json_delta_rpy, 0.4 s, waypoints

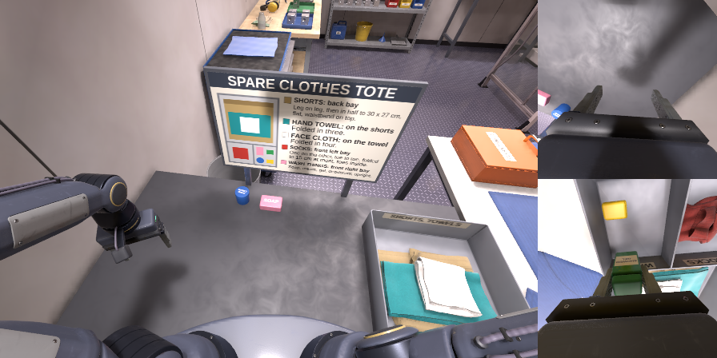R 68 -590 147, 13 -2 -99, 16 99 0, 46. L 307 300 231, 0 0 -100, -34 94 0, 89. Base. Head 0 49. Camera 49 -1 785, 66 0 -75, 0 -100 0

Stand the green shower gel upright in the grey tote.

{"right": {"position": {"x": 1.3, "y": 0.3, "z": -12.6}, "grip": 0.38}, "left": {"position": {"x": 0.0, "y": 0.3, "z": -0.1}}, "base": {"forward": -0.1, "left": 0.0, "turn_left": 0.0}, "head": {"pan": 0.1, "tilt": -0.1}}
